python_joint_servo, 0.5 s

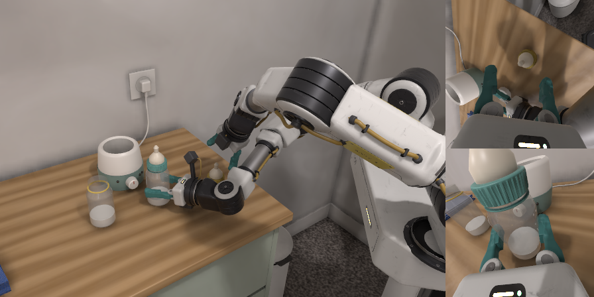R joints 31 115 72 88 -20 -78 105, 622 -70 925, 95 -26 -16, -26 -97 0, 57. L joints 0 60 55 93 99 -39 -34, 477 -165 980, 35 -29 -89, -74 50 -45, 72. Torso joints 735. Camera 367 695 1531, 11 -84 -53, -99 -15 4
right.servo_j([0.544, 2.006, 1.264, 1.543, -0.344, -1.361, 1.832])
right.gripper.move(0.057)
left.servo_j([-0.003, 1.054, 0.965, 1.625, 1.723, -0.675, -0.594])
left.gripper.move(0.072)
torso.move(0.735)

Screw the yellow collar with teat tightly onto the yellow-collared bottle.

right.servo_j([0.544, 2.006, 1.264, 1.542, -0.343, -1.360, 1.833])
right.gripper.move(0.047)
left.servo_j([-0.104, 1.227, 0.999, 1.334, 1.919, -0.918, -0.869])
